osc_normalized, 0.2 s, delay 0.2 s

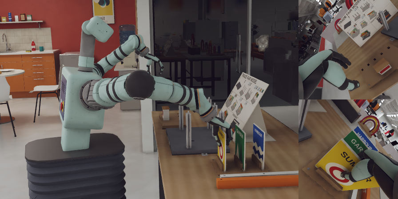R 487 -412 955, 0 0 -100, 97 -26 0, 1, tips 13 32 104, 19 46 105, 3 46 105. L 479 370 1132, 1 0 -100, -98 20 -1, 44, tips 10 -11 104, 17 -68 106, 3 -68 105. Base. Camera -163 -1654 1413, 28 94 -20, 96 -29 -3

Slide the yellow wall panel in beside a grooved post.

[0.001, -0.001, 0.203, 0.000, 0.000, 0.000, 0.99, -0.001, 0.006, -0.001, -0.002, -0.008, 0.004, 0.005, 0.002, 0.009, 0.000, 0.000, 0.000, 0.000, 0.000, 0.000, -0.09, 0.000, 0.000, 0.000, 0.000, 0.000, 0.000, 0.000, 0.000, 0.000, 0.000, 0.000, 0.000]
